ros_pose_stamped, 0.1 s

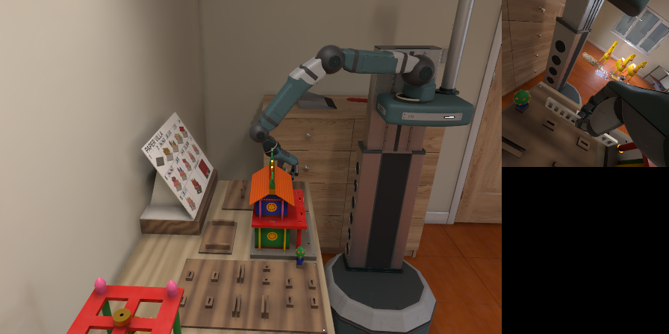R 142 -463 98, -20 -1 -98, 3 100 -2, 0, tips 15 38 124, 19 52 125, 4 53 125. Base. Camera 1464 -503 745, -91 -7 -42, -8 100 -1
pose: {position: {x: 0.1420, y: -0.4632, z: 0.0979}, orientation: {x: -0.017, y: -0.995, z: 0.008, w: 0.098}}
gripper: {position: 0.0000}
thumb: {thumb_x: 0.0146, thumb_y: 0.0376, thumb_z: 0.1235}
index: {index_x: 0.0195, index_y: 0.0518, index_z: 0.1249}
middle: {middle_x: 0.0037, middle_y: 0.0528, middle_z: 0.1251}
base: {forward: 0.0000, left: 0.0000, turn_left: 0.000}

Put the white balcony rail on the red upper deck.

pose: {position: {x: 0.1432, y: -0.4456, z: 0.1390}, orientation: {x: -0.020, y: -0.994, z: 0.018, w: 0.101}}
thumb: {thumb_x: 0.0170, thumb_y: 0.0559, thumb_z: 0.1160}
index: {index_x: 0.0200, index_y: 0.0398, index_z: 0.1199}
middle: {middle_x: 0.0043, middle_y: 0.0463, middle_z: 0.1219}
